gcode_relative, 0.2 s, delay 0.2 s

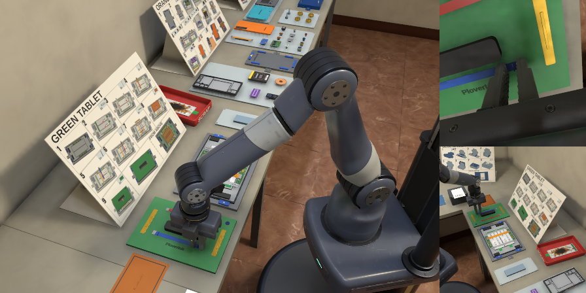R 490 36 802, -1 0 -100, -86 51 1, 13. Camera 540 625 1673, -13 -72 -68, -98 18 0

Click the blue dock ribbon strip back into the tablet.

G91 G1 X-0.3 Y0.3 Z0.1 A0.0 B0.0 C0.0 S2.0
